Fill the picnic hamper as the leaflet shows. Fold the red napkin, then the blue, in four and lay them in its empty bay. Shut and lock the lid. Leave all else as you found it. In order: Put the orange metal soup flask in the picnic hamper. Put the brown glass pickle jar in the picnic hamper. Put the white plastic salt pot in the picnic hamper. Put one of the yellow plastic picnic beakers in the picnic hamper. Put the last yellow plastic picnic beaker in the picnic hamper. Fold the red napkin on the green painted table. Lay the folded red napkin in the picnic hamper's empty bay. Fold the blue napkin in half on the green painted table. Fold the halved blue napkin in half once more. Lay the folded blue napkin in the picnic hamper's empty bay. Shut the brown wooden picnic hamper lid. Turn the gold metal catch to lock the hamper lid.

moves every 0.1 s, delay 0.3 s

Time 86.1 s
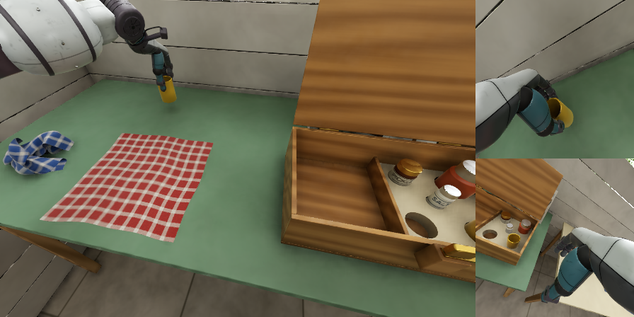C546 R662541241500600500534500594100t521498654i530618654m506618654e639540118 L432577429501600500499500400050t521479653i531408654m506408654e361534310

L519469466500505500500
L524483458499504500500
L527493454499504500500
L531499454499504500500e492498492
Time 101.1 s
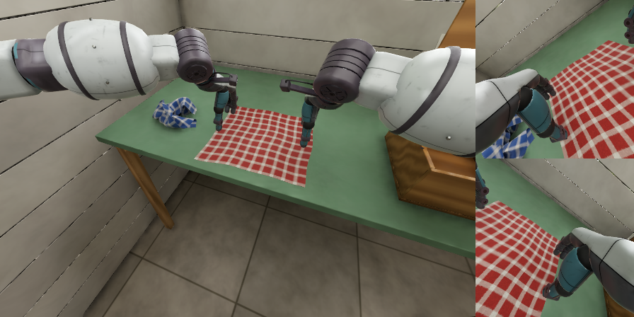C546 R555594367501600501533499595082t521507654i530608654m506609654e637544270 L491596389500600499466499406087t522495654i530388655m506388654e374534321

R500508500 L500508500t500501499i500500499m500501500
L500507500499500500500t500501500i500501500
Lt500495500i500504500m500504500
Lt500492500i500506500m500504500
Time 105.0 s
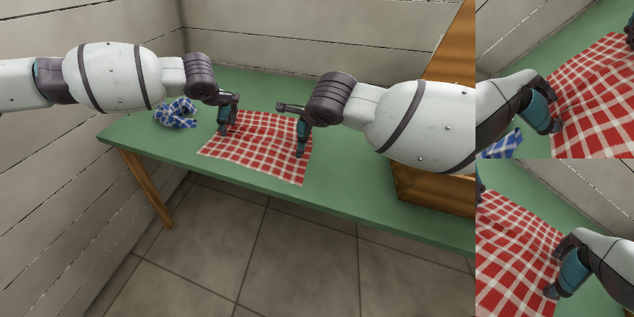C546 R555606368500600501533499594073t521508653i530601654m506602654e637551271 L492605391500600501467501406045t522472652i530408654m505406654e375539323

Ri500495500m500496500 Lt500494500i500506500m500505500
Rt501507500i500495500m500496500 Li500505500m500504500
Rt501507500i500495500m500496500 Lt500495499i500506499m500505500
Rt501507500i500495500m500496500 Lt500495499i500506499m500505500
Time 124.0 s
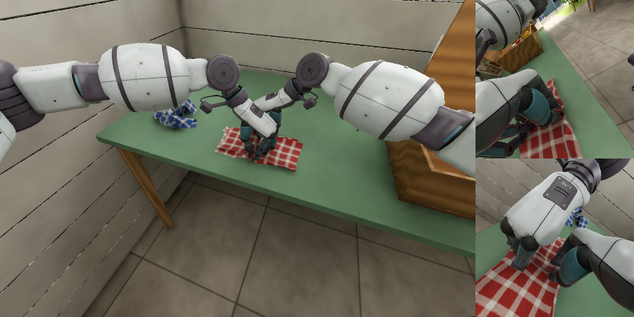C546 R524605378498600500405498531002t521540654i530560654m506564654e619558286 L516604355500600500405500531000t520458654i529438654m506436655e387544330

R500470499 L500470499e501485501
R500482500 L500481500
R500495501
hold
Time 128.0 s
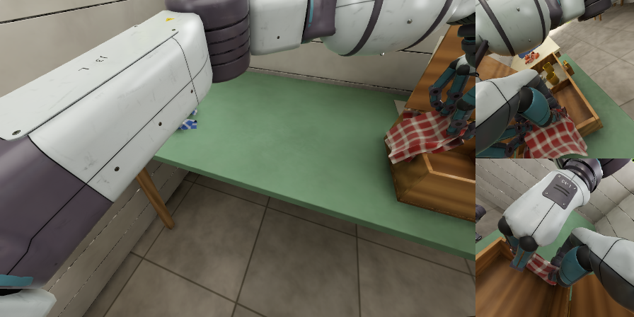C546 R635567353500600500407500537002t521540654i530560654m506564654e656540242 L626566331500600500407500536000t519458654i529438654m506436654e491520334

R529524488e505505489 L529526488e529512487
R529522488e504504490 L529524487
R528526489e502509492 L526528488
R527529491e502508494 L525530490
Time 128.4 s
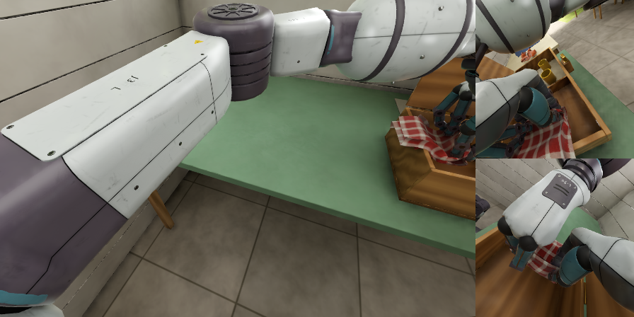C546 R645579349500600500407500537002t521540654i530560654m506564654e657545237 L637578327500600499407500537000t519458654i529438654m506436654e500526330

R525531492 L525532491
R524530491 L523532490
R521526492 L520527491
R517520494 L516522493501500500500
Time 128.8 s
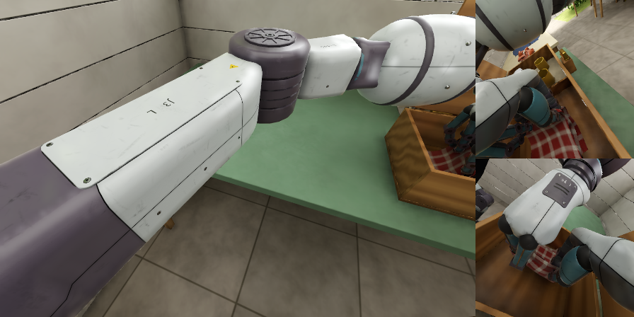C546 R657590344500600500407500537001t521540654i530560654m506564654e658547233 L648589322500600499407500536000t519458654i529438654m506436654e512532324

R509511497500499500500 L510513496
hold
hold
hold
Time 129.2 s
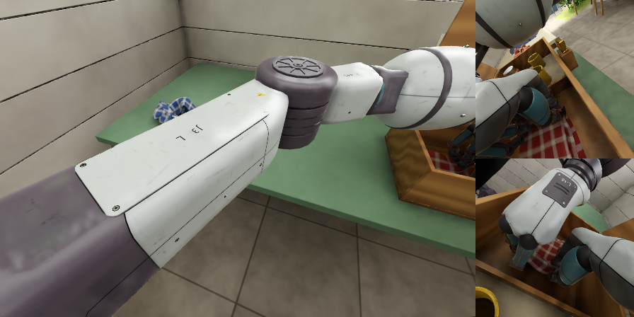C546 R665600341500600500407500537002t521540654i530560654m506564654e659551231 L656599319499600500407500537000t519458654i529438654m506436654e521540317

hold
Rt502519495
R500500501t502514496i500497498m500500499 L499500500t503486496i500503499m500501499
R499499501t501505498i500512502m500509500 Lt503497498i501490501m500491500
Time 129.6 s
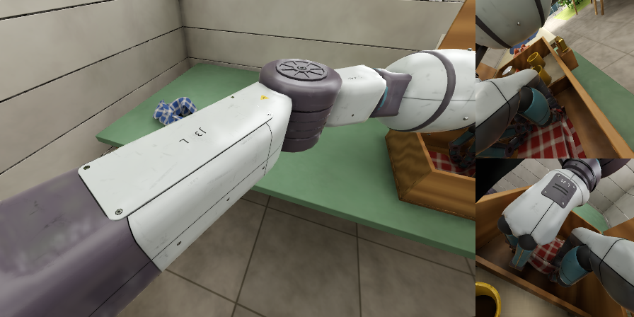C546 R666600341500600500407500537002t521540654i530560654m506564654e659552231 L657599319500600500407500537000t519458654i529438654m506436654e523540316

R499498501t501497499i500519502m500515501 L499499501t502505499i501486500m500486500
R499498502t500494500i500520500m500514501 Lt502509500i500483500m500486500
R499498501i500510498 L500499501t501509501i500487499
R500498500i500506498 L500499501t500504500i500494500
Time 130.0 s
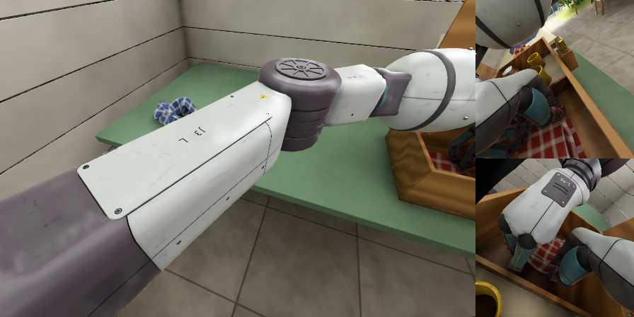C546 R666600341500600500407500537004t521542653i530564655m505569653e659552231 L657599318500600500407500537003t520455653i530433656m506431654e522540316

R500497500t500499500i500502500 L500497500t500501500
R500493500 L500493500i500501500
R500490500 L500489499e501491500
R502488499 L500488496e501490500
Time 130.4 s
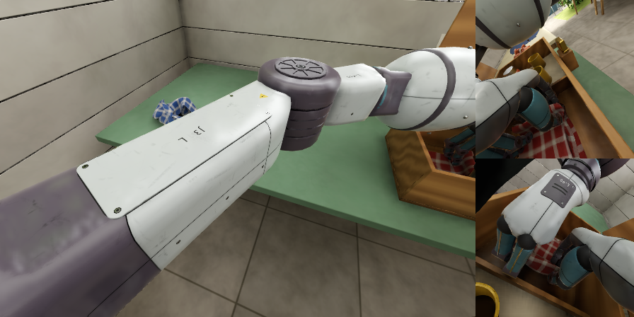C546 R666599341500600500407500536024t521535653i530579654m505581654e659551232 L657598319500600500407500537025t521464653i530419655m506420654e522540316

R504491499 L501492492e500493500
R503503499 L501504494e500501500
R501516500 L501515498e500508500
R500522500 L501522501e501512499
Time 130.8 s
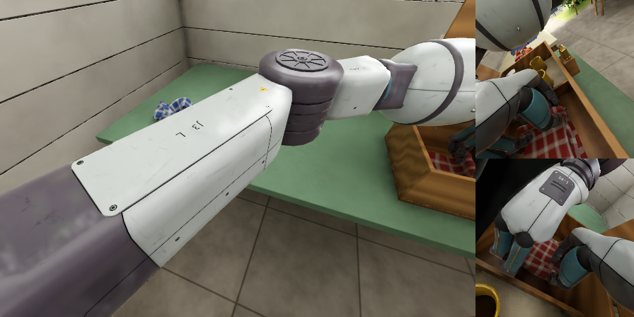C546 R666595341500600500407500537025t521536653i530580655m505581654e659550232 L657594317500600500407500537025t521465653i530420655m506419655e522537316

R500520500 L500522501m500499500e501512499
R501512500 L501517499m500495501
Lm500493502
hold
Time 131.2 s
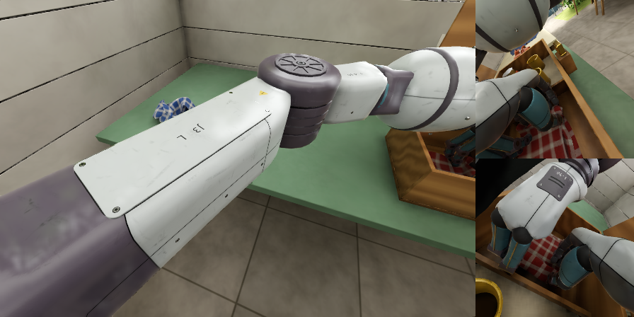C546 R667601340500600500407500536025t521536653i530580655m505581654e659552232 L657599317501600500407501536022t521465653i530420655m506424653e522539316

Lm500491502
Rm501500501 Lt500499500m499491502
Rt500496500i500504500m501504501 L503497497t500503500i500496500m499486502
Rt500491500i501509500m501509501 L502480497t500507500i500493500m499480502
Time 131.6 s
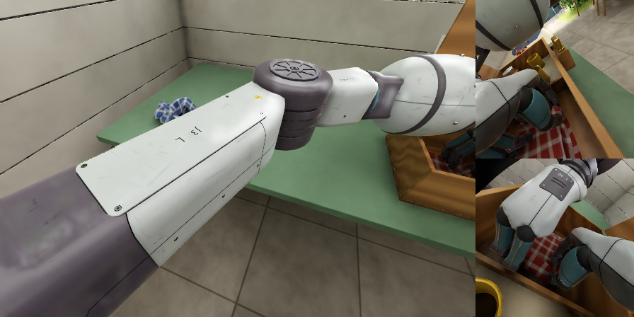C546 R667602341500600500407500536025t521535653i530580655m505580654e659553232 L657601318503600500407503536022t521465653i530420655m506424653e521541318

Rt501487500i501514500m500514501 L500461498t501512500i500490500m500478502e502474498
Rt501485500i500517500m500518501 L496450500t500510500i500491500m500478500e500468500
Rt500489500i500518499m500521500 L492446503t500506500i500494500m501490500e495468502
Rt500484500i500518499m500521500 L488446506m500503499e491471505
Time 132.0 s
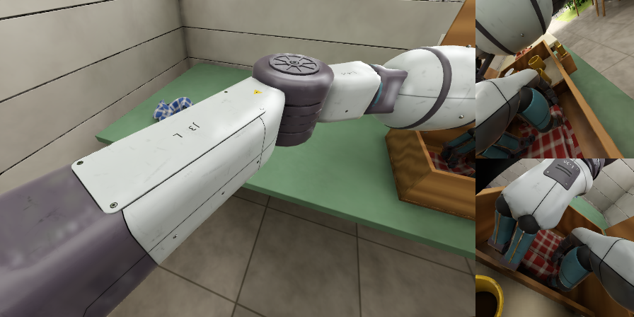C546 R667602340500600500407500537035t521530653i530585654m506584654e658553231 L656595317502600500407502536035t521469653i530415655m505413654e520539318

R501493500t500483499i500514498m500518499e501493500 L480454509m500509500e481473511
R500476500t500483499i500503500m500513500 L469462514499498501500m500508500e467476519
R499458501t500484499i500494501m500502500 L458473518499496500500e457480526
R497448501t500486499i500492502m500492501 L451482520500496500500e450488528
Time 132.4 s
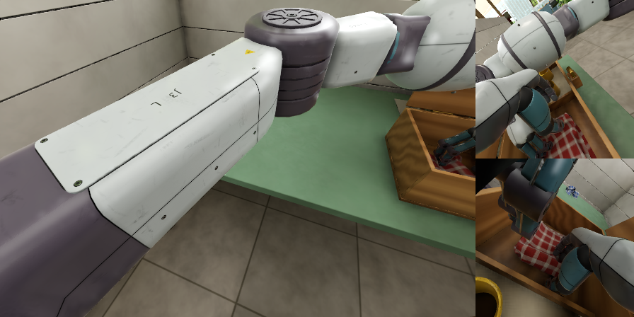C546 R666602341500600500407500536066t521520653i530608654m506606653e659553232 L652572318500600500407500536053t521477653i530407655m506401655e518526319

R491446503t500498500m500490501 L449489520500496501500e450490525
R488448504t500506501m500492501 L449492521499496501500e450491522
R481453509500502500500t500508501e498488505 L450492522499497500500e448493519
R470462513500504500500e498489509 L449494522499497500500e449497518
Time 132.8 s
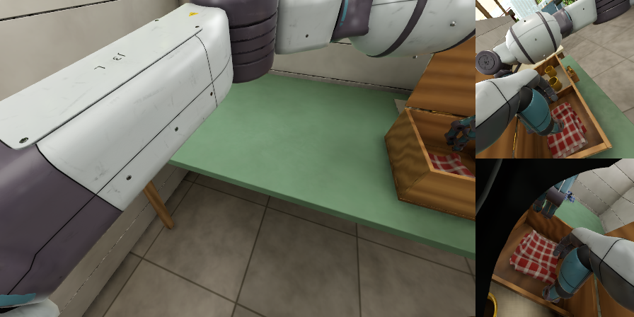C546 R665585341500600500407500537083t521504652i530604655m506609654e659546233 L634562326500600501405500532050t521477653i530407655m506407655e500517329

R460473517499505500500t500503500 L449495523499496501500e450497514
R453481520500506500500t500502500 L449495523499496501500e449496511
R450490521500507500500 L448499523499496501500e450499510
R450491522500507500500 L449499524499496501500e450501507
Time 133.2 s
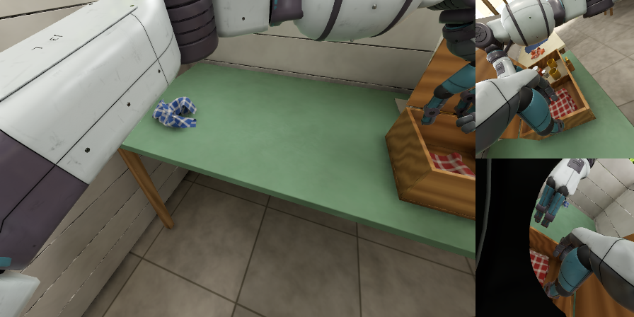C546 R654566346500600500408500540072t522511653i530603655m506603655e658540235 L612558335501600501404501527050t521477653i530407655m506407655e478514338

R450492521500507501500 L450501524499496501500e452503505
R449493519501506501500 L450502524500496501500e454504503
R449495516501506501500 L450504524500496501500e453506501
R448497515501507500500 L451505524499496500500e453506499
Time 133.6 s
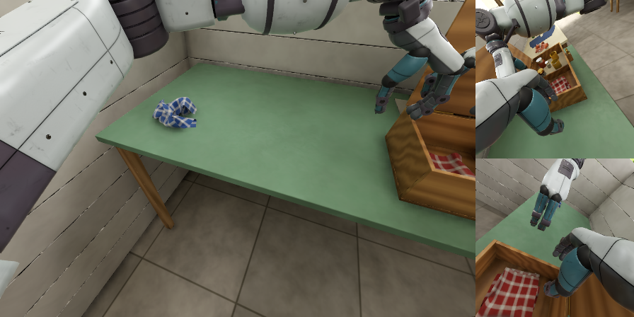C546 R633561355501600499413501549071t522513653i530603655m506603655e656538240 L590558345500600500402500520050t521477653i530407655m506407655e456513342

R447499514501507500500 L451506524499496500500e454506497
R447501512501507501500 L451507525500497501500e458507496
R446502510501507501500 L451506525500497501500e458507494
R446504507500507501500 L451506525500496501500e460508493
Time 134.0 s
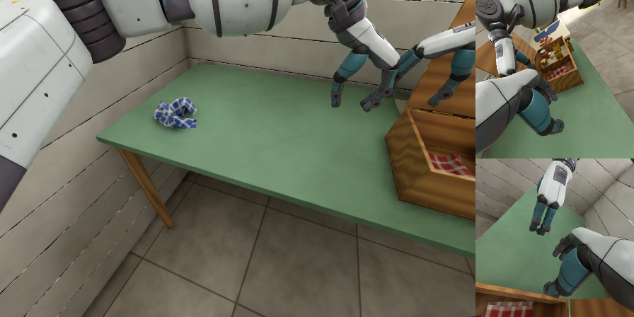C546 R611559362501600500418501557070t522513653i530603655m506603655e654537246 L569560355501600500401501514050t521477653i530407655m506407655e435516343

R445505505500506500500 L451506524500496501500e460507491
R446507504501506500500 L451505524500496500500e462506490
R446508503501506501500 L451505524500496500500e463508489
R447509503500507501500 L451506525499496501500e465507488
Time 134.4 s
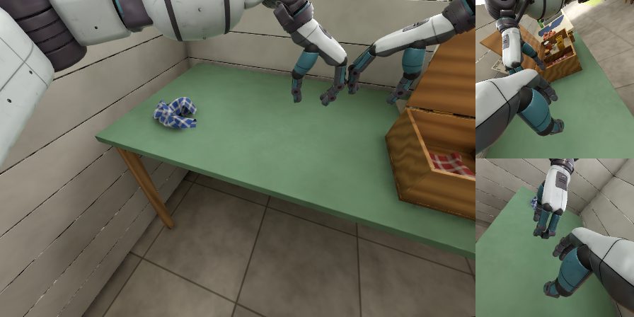C546 R588560366500600499425501566070t522513653i530603655m506603655e650536252 L548562366500600500400500509050t521477653i530407655m506407655e416519340

R446507504501507500500 L451505525499496501500e467504487
R446508503501506500500 L451506525500496501500e469507487
R446507503501506500500 L451506524500496500500e469509486
R446508503500506501500 L451506524500496500500e473507487
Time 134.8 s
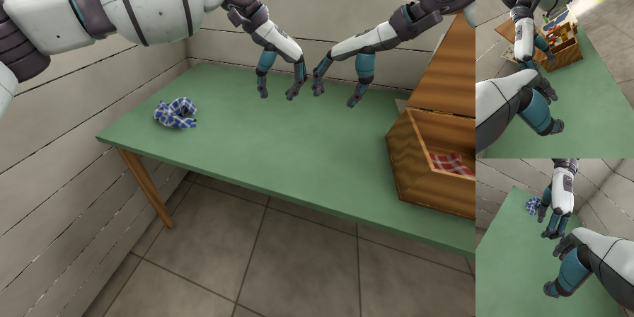C546 R565563368500600499431501573070t522513653i530603655m506603655e646535260 L527564376500600500400500503050t521477653i530407655m506407655e400522335

R446509503500507501500 L450507524500496501500e475506487
R446508504501507500500 L451506525500496501500e477505487
R446507503501506500500 L451506525500496500500e477505486
R446507503501506500500 L451506524500496500500e481504488
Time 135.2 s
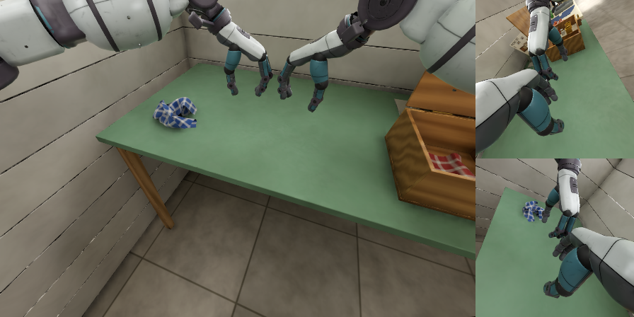C546 R541567370500600499438501579070t522513653i530603655m506603655e638533270 L505567387500600500400500497050t521477653i530407655m506407655e387526329

R446507503501507500500e467501529 L451506524500496501500e481505488
R445508503500507500500e464502530 L451506525501496501500e484504489
R446510503500506500500e462501529 L451507525500496501500e486505490
R446506504501506500500e461496527 L451504525500496500500e489503490
